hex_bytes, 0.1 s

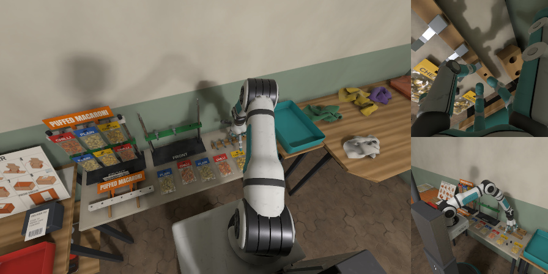R 212 927 740, 13 97 21, 93 -19 33, 32, tips 0 -24 147, 113 -36 129, 14 19 146, -14 20 147, -113 -36 129. Base. Camera 1007, 0 79 61, 100 0 0

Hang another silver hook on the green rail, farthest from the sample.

7FA7EC87A800800800CB5800800800800800800800800800800800800800800800800800800
